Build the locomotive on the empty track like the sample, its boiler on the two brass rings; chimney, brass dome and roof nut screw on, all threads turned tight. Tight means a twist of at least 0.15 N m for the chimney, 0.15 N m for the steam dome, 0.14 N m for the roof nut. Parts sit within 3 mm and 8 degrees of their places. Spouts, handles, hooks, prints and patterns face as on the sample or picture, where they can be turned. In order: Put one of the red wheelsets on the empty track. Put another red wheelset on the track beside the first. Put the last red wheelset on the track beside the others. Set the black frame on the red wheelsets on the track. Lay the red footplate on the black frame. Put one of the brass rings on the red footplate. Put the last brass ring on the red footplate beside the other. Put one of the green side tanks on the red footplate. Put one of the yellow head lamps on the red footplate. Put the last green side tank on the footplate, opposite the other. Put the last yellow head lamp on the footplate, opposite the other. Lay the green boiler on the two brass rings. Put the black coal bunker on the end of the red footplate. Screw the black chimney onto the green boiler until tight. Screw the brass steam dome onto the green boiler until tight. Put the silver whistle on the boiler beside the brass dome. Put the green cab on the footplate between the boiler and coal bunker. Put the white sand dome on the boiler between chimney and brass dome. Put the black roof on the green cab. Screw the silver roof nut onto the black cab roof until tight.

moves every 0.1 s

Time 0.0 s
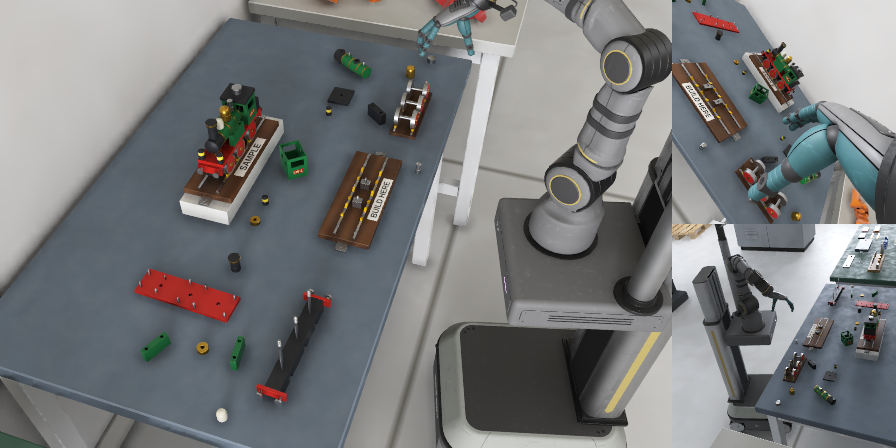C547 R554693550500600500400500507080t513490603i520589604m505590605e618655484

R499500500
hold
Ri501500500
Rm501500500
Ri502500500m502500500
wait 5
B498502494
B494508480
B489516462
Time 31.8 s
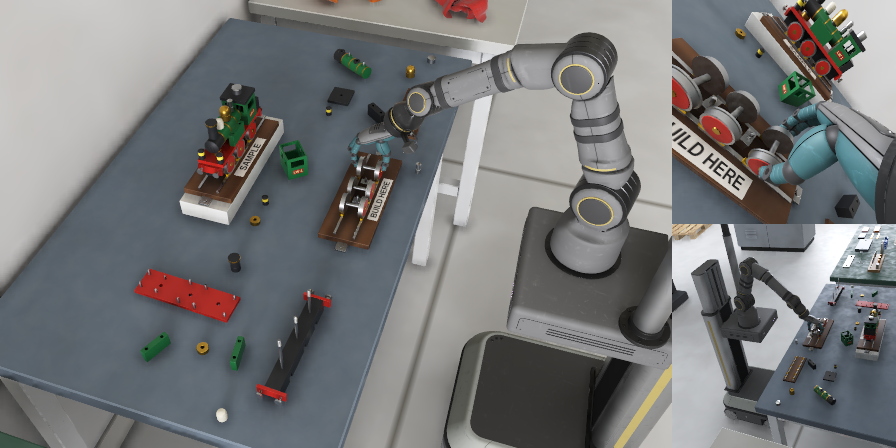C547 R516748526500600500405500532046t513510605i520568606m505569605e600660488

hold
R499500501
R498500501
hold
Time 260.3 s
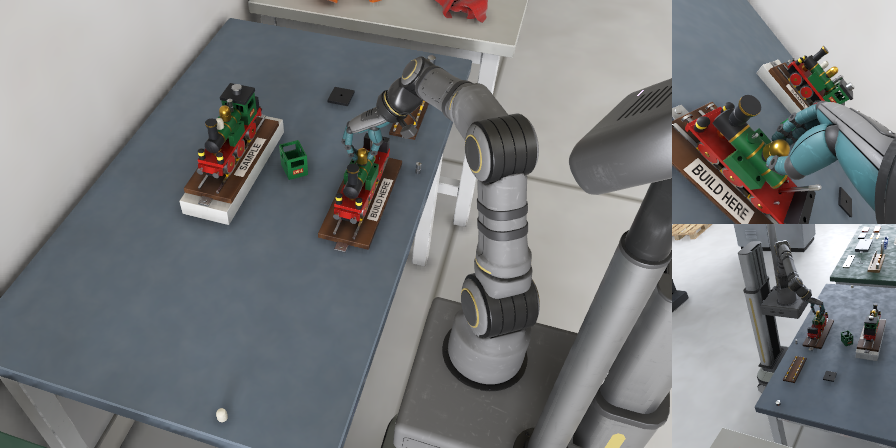C547 R511727511499600498405500531016t511524604i521552605m504553605e557659437

R500501500500566500500t502512497
R500501500501561500500
R500500500501555500500
R499500500501551501500
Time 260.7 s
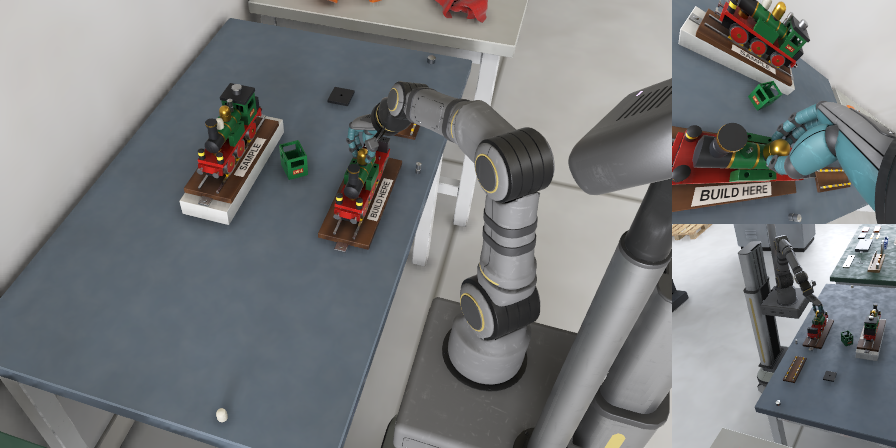C547 R511728511499600498445501583016t511524604i521553605m504554605e558656424

R498500500501549501500
R498501501501550500500
R499500501501552500500
R499500501501558499500
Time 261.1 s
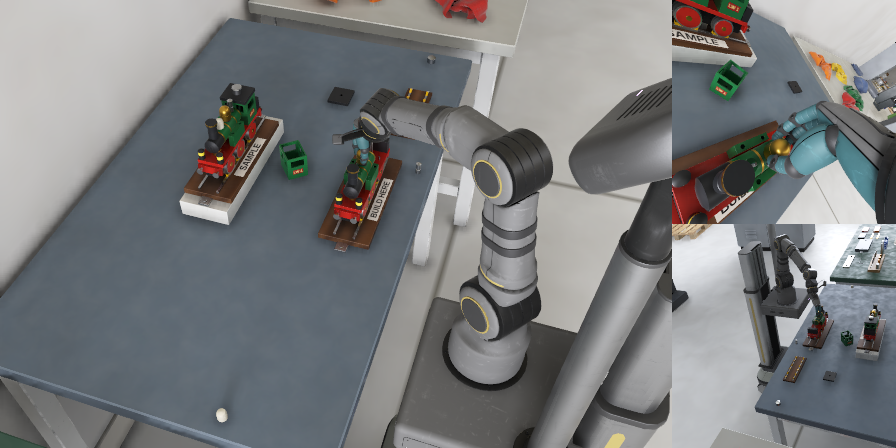C547 R511728511497600499496501600016t511525604i521553605m504554605e557656423

R500500501501565499500t503510497m500491496
R500500501502571498500
R500500501502573498500
R500500501501574498500
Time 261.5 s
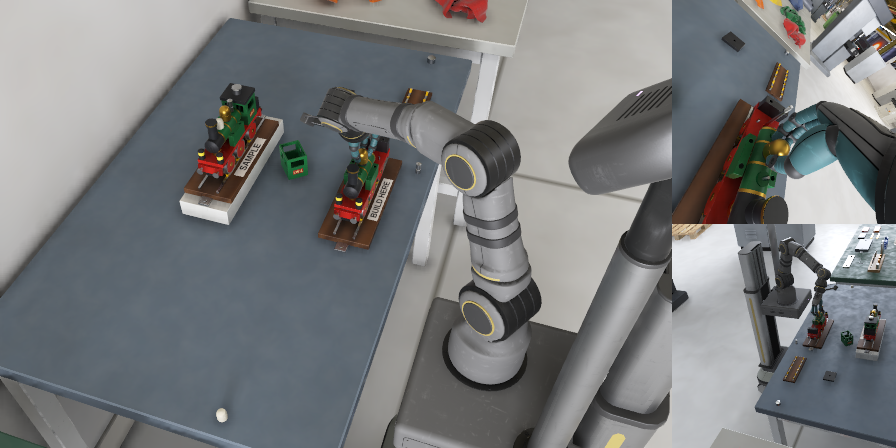C547 R511728511497600501557501582016t512524604i521553605m504554605e549659431

R500500500500574499500
R500500500500575499500e460538546
R500500500500574499500
R500501499499567499500
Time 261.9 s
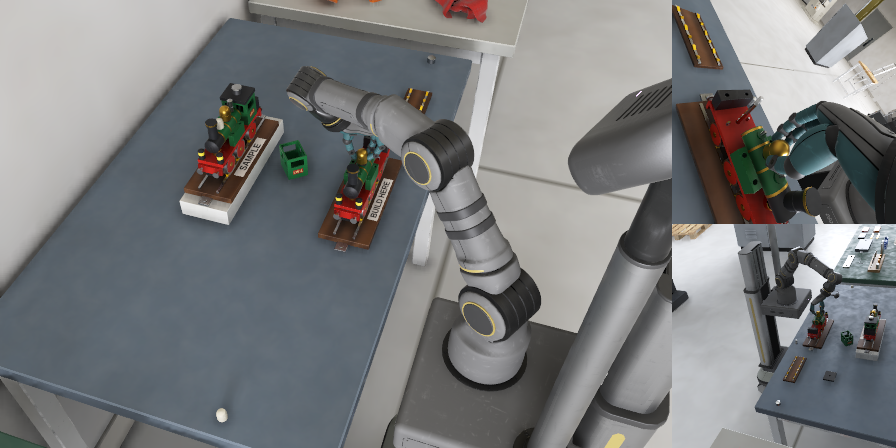C547 R511727511499600503600501506016t512524604i521552605m504553605e536669444

R500500499499557499500
R500500499498539499500
R500500499498522499500
R500500499499510499500
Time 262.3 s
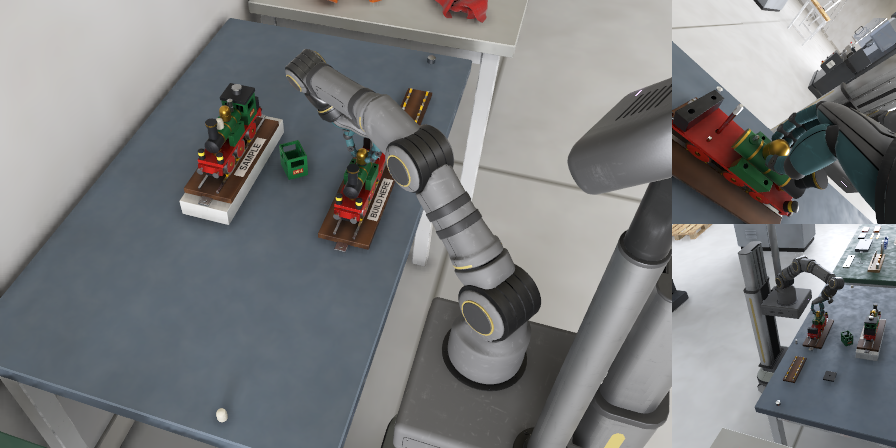C547 R511728511501600502593500464016t512524604i521552605m504553605e531679453

hold
hold
hold
R500500500500498500500t501507498i499497499m500496498
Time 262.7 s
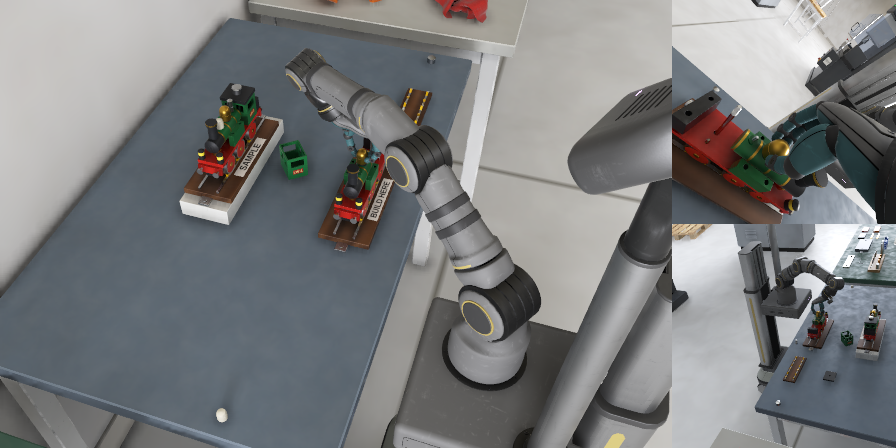C547 R511728511502600502593499462016t513524604i521552605m504553604e530680454

R500500500500495500500t500501500i500499500m500499500
R500500500499484500500t500499500i500501500m500501500
R500500500499471500500t500499500i500502500m500502500
R500500500499454500500t500498500i500502500m500502500
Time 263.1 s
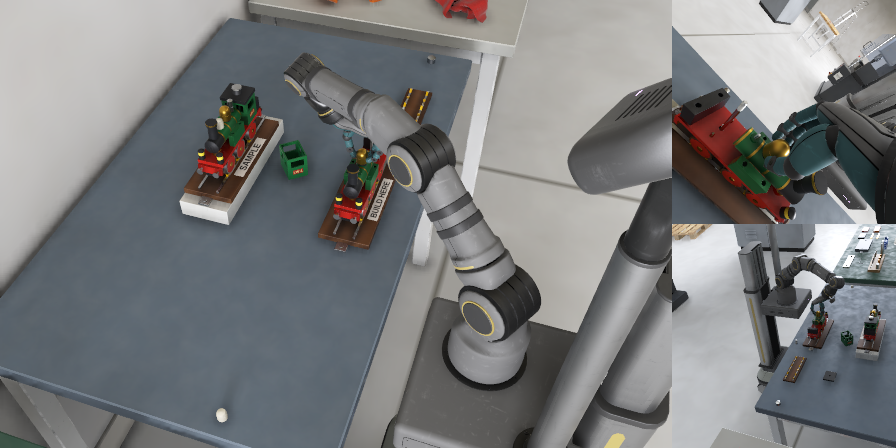C547 R511728511501600502598499481020t513522604i521554605m504555605e531677452

R500500500500441500500t500498500i500503500m500503500
R500499500500432500500t500497500
R500499500500428500500t500498500
R499499499500427500500t500499500i500503500m500502500
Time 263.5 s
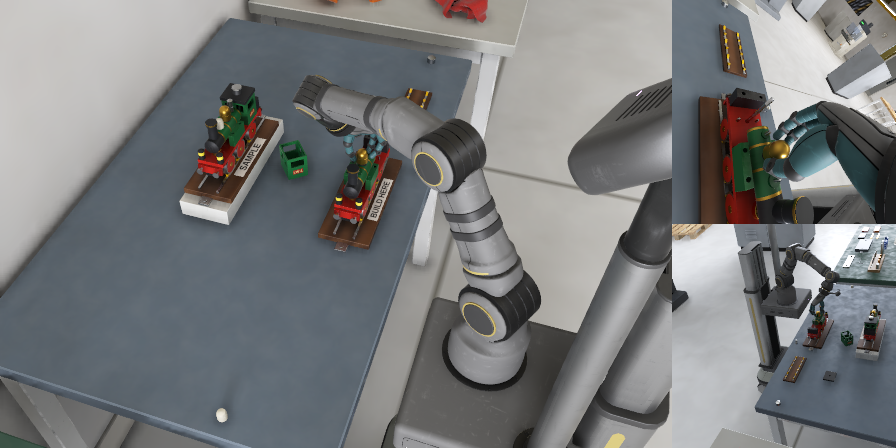C547 R511728512499600502586500551025t513519604i521557605m504557605e539665440

R499500499500427500500m501502500
R499500499500427500500i499502500
R500500499500428499500
R500500499500434499500
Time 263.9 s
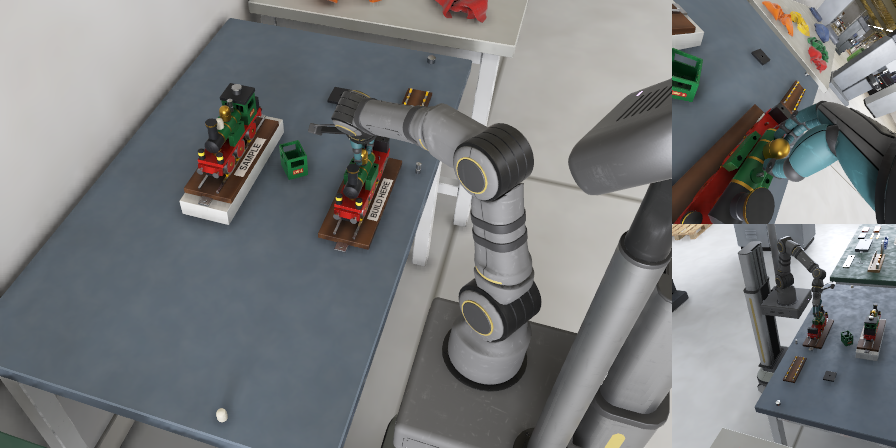C547 R511728511499600500524501597027t513519604i520559605m505559605e552657427

R500499500501440500500
R499499501501445500500
R500498502501448500500
R500498502501450500500
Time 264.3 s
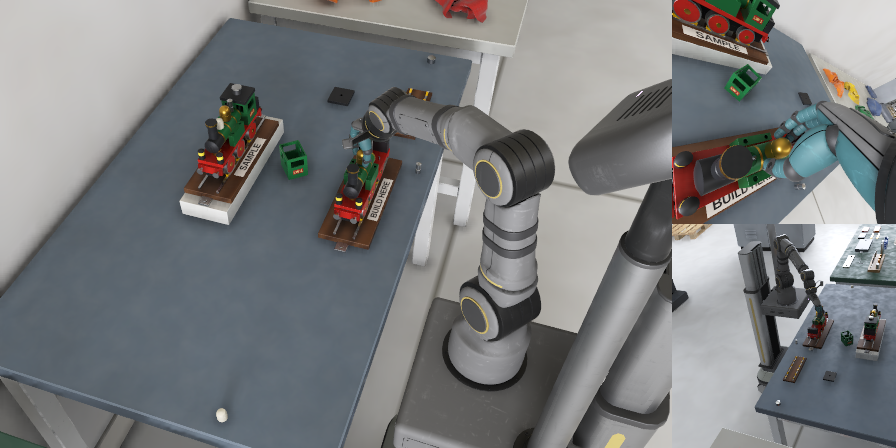C547 R511728510500600498465501594027t513519604i520559605m505559605e558656423

R501499502501450500500
R499499502501445501500
R498499502501440501500
R497498502501434502500
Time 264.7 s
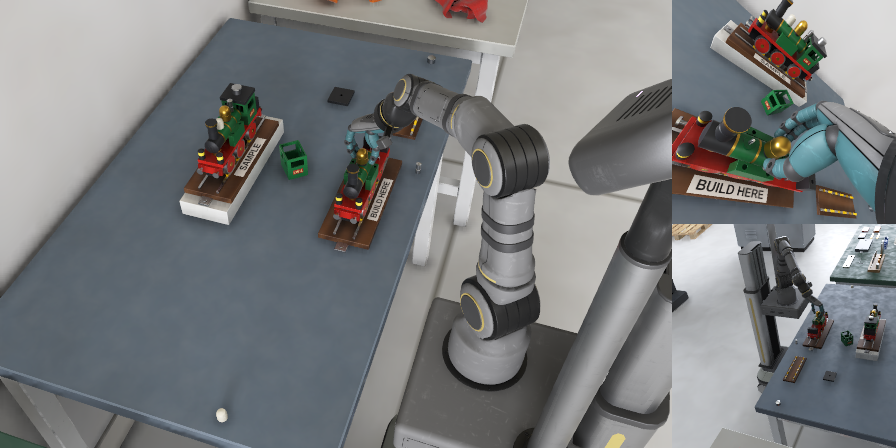C547 R511728511501600498418502558027t513519604i520559605m505559605e558656427

R497498501501431502500e495515548
R498498501501428502500
R499499500501427502500
R500500500500426501500
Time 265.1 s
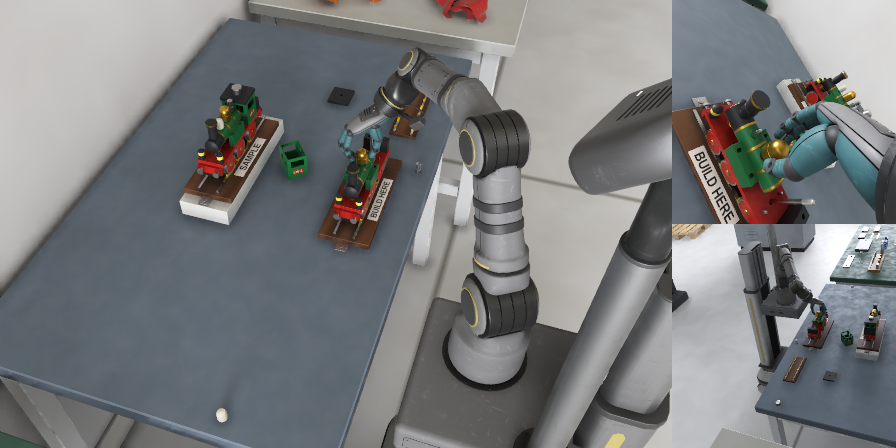C547 R510727511501600500401501484027t513519604i520559605m505559605e556662443

R500500499500427501500
R500500499500427500500
R501500499499429500500
R501500500499442500500
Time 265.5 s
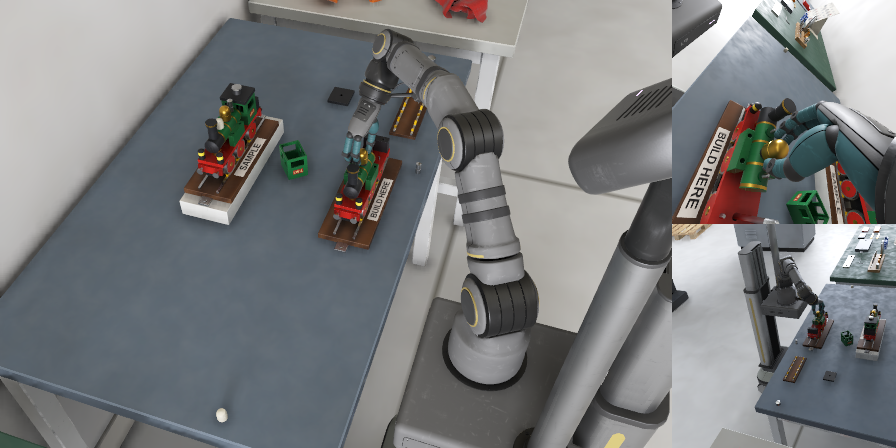C547 R510728511500600500443501418027t513519604i520559605m505559605e551674459

R501500500499457500500
R500499500500470500500
R500500499500477500500e497517512
R500499499500484500500e504513511
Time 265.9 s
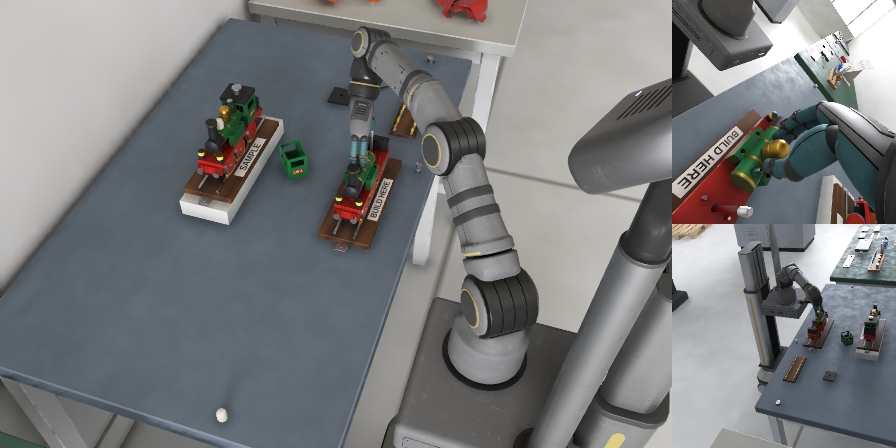C547 R511728511500600500475500403027t513519604i520559605m505559605e546683466

R500499500500490500500
hold
hold
hold
